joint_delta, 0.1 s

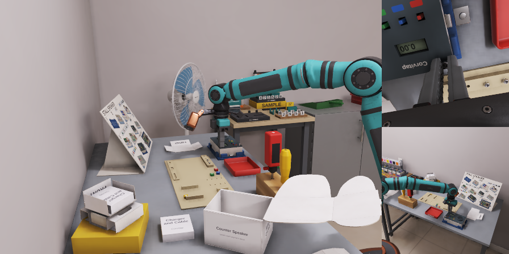R joints 51 15 90 0 76 -47, 528 -574 67, 0 0 -100, 7 100 0, 8. Camera 998 720 515, -24 -94 -26, -96 26 -4

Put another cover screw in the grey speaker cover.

R500500502500499500515
